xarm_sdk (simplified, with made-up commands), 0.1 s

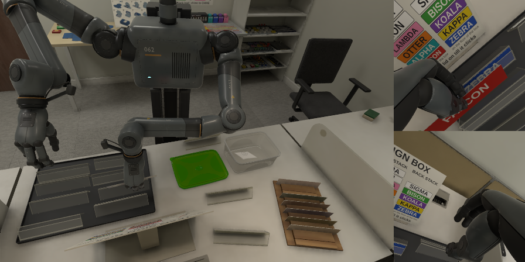R 482 -325 328, 0 1 -100, 100 0 0, 40, tips 17 18 124, 26 74 124, 6 75 125, -13 40 66. L 424 -136 107, -41 -9 -91, -90 -12 42, 0, tips 17 -42 123, 24 -55 124, 6 -53 125, -13 -52 120. Base. Camera 903 29 814, -73 10 -68, 7 100 7
right.set_servo_cartesian([482.0, -325.4, 327.5, 179.9, -0.6, 90.2])
right.set_gripper_position(353)
right.move_thumb(16.8, 18.3, 123.9)
right.move_index(26.0, 74.4, 124.3)
right.move_middle(5.6, 75.0, 124.7)
right.move_ring(-13.1, 40.1, 66.2)
left.set_servo_cartesian([424.0, -135.8, 107.0, 155.3, -2.0, -81.4])
left.set_gripper_position(0)
left.move_thumb(17.2, -41.7, 123.5)
left.move_index(24.2, -55.2, 124.4)
left.move_middle(5.6, -53.5, 124.6)
left.move_ring(-13.0, -51.8, 120.3)
base.move(0.0, 0.0, 0.0)

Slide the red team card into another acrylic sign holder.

right.set_servo_cartesian([481.9, -325.2, 327.6, 179.9, -0.7, 90.2])
right.move_thumb(16.4, 17.7, 123.9)
right.move_index(26.0, 74.0, 124.3)
right.move_middle(5.6, 74.5, 124.6)
right.move_ring(-13.2, 40.0, 66.2)
left.set_servo_cartesian([423.6, -175.4, 105.0, 153.8, -2.6, -80.3])
left.move_thumb(18.9, -52.8, 119.5)
left.move_index(23.2, -48.4, 121.7)
left.move_middle(5.6, -50.6, 122.9)
left.move_ring(-13.1, -50.5, 119.7)
